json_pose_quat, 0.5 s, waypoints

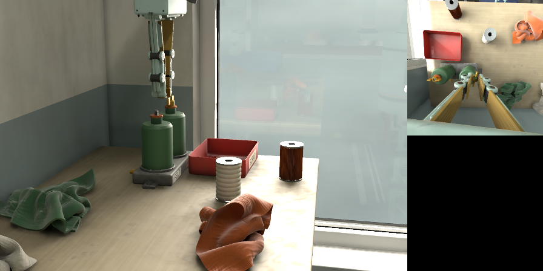R 280 751 242, 0 1 -100, -99 11 0, 19. Base. Camera -934 375 436, 95 21 -24, 22 -98 0
{"arm": {"position": [0.280, 0.751, 0.242], "rotation": [0.005, -0.667, 0.745, 0.005], "gripper": 0.019}, "base": [0.000, 0.000, 0.000]}

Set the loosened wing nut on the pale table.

{"arm": {"position": [0.232, 0.714, 0.158], "rotation": [-0.003, -0.533, 0.846, 0.003], "gripper": 0.000}}
